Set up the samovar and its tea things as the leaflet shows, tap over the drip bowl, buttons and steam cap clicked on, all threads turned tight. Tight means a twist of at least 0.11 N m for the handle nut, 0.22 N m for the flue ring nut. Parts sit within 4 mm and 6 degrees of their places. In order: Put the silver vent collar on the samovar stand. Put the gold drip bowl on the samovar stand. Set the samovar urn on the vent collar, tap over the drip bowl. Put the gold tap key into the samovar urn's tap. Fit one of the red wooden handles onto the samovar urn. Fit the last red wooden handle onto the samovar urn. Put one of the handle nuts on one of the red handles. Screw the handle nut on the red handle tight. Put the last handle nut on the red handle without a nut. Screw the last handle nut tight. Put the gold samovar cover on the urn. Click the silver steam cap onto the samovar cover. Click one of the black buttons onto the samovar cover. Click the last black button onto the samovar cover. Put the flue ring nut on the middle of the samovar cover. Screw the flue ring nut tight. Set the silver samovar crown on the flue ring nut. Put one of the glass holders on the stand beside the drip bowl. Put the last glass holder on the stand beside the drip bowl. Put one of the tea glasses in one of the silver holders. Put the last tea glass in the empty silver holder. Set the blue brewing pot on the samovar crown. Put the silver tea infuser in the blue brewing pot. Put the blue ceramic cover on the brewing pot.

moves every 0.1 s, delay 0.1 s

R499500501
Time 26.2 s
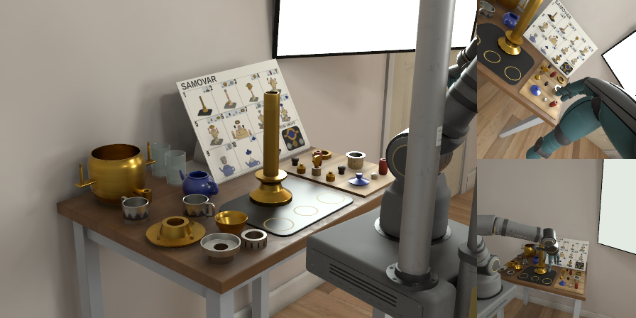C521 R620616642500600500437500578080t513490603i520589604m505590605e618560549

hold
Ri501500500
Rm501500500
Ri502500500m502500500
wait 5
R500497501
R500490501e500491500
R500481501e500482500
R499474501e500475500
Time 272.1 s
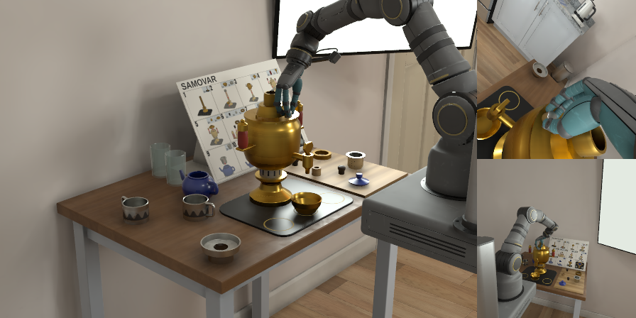C521 R530621655501600500432500427009t513529604i520550605m505551605e587551615

hold
R501499501500499500500
R501499501500498500500
R501500502500497500500
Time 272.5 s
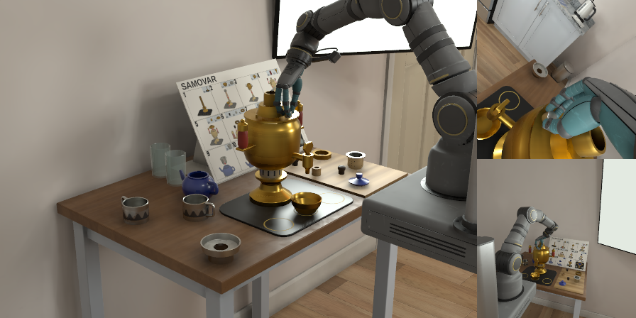C521 R530621655501600500433500426009t513529604i520550605m505551605e587551615

R501500502500497500500
R501501501
R501502501500499500500
hold
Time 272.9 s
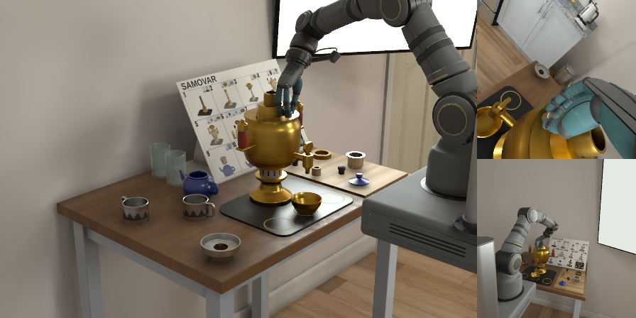C521 R530621656501600500435500424009t513529604i520550605m505551605e586552616

Ri498489496
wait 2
Rt501510497i498495498m500495498
Rt500501500i500501500m500499500
Rt500499500i500502500m500501500
Rt500499500i500502500m500502500
Rt500498500i500502500m500502500
Rt500498500i500503500m500503500
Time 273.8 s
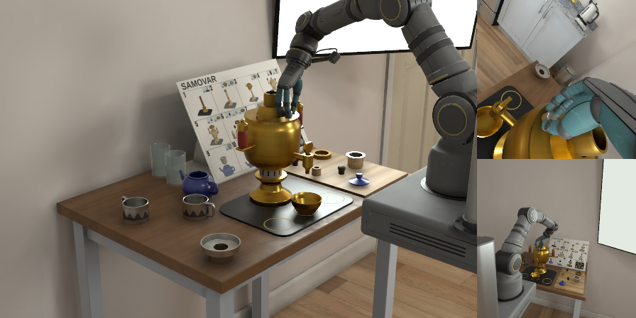C521 R531622656501600500435500424014t513526605i521552605m505554605e586552616

Rt500492500i500509500m500508500
Ri499507500m500506500
Rm500503500
R500500500t500498500
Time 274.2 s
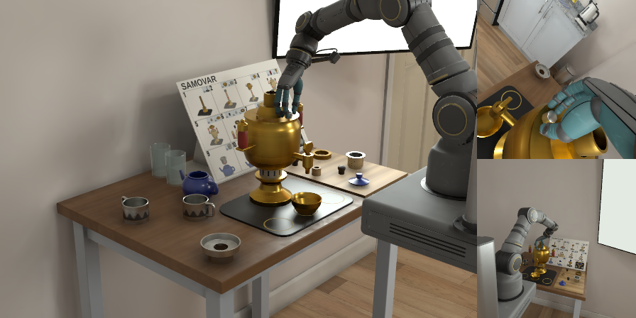C521 R531622656501600500435500424027t512519605i520559605m505560605e586552616

hold
hold
R501493500
R501481501500501500500
R506471501500505500500t500496500i500503500m500504500
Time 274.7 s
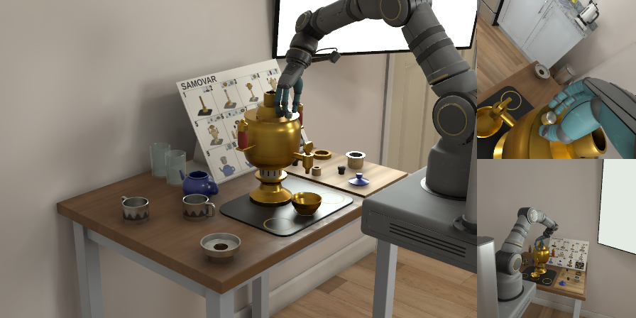C521 R531620655501600500435500424028t512519605i520560605m505559605e586552616

R516467501500512500500
R528477504500518500500t500497500i500503500
R539494510500520500500
R544514517499520500500
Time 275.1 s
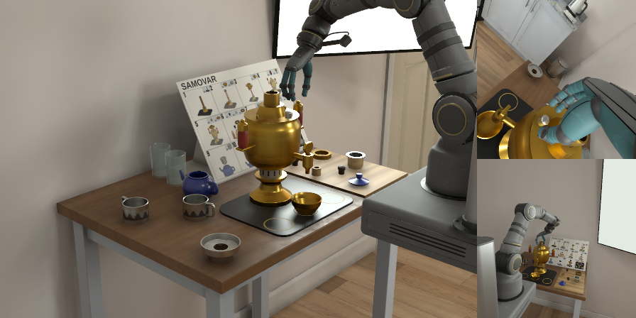C521 R537611656501600500424501435034t512516605i520563605m505563605e592547611

R543527522499520500500
R540536525500520500500
R536540528501519500500
R533542529501519500500
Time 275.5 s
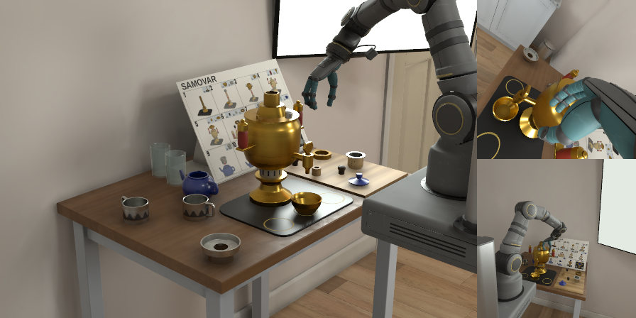C521 R554623666500600499409500460034t512516605i520563605m505563605e598545611

R530543530500519499500
R527544531500519499500
R524544533501518500500
R522545534501518500500e495521528
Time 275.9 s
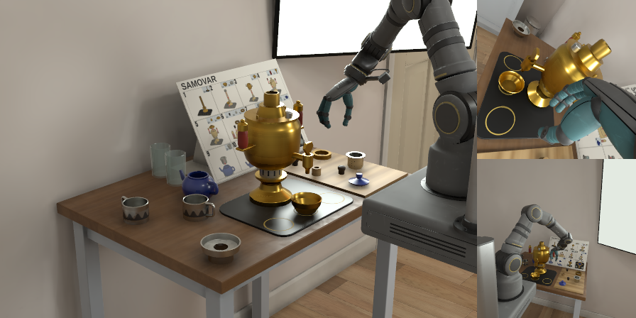C521 R563637676501600499402500480034t512516605i520563605m505563605e598548618

R521545535501519500500
R518545537501519500500
R515544538501520500500
R511542539501520500500
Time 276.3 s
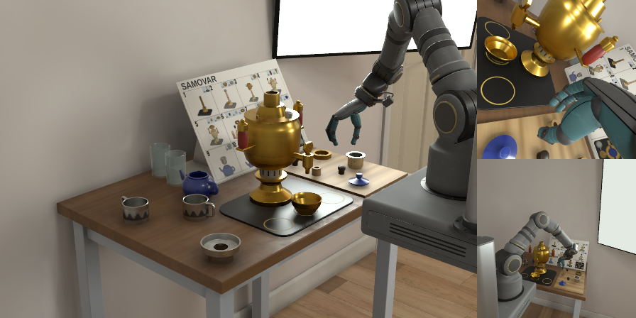C521 R571654689500600499400500503034t512516605i520563605m505563605e597557629

R507540540501520500500
R503535536501519500500
R499527529502517500500
R497517519502513500500
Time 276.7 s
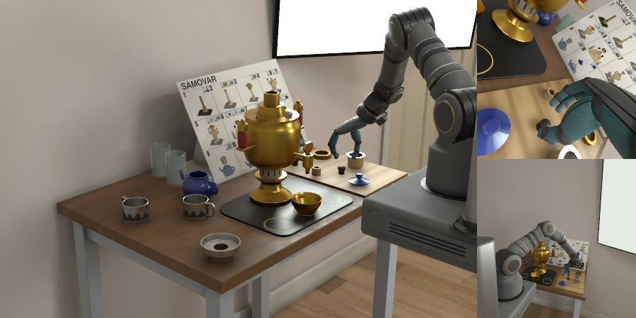C521 R573669704500600499405501530034t512516605i520563605m505563605e597571640

hold
hold
hold
hold
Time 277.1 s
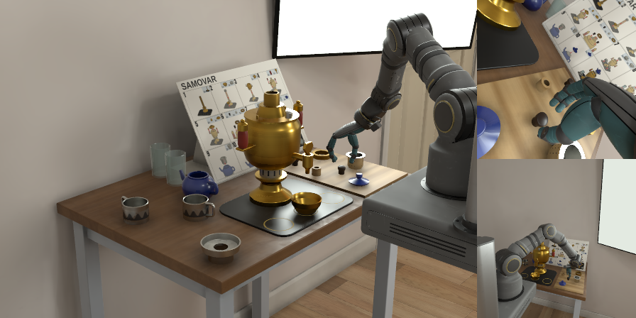C521 R573671706500600500407500536034t512516605i520563605m505563605e596573641

hold
R498506500
R498513500
R498516500
R499513500
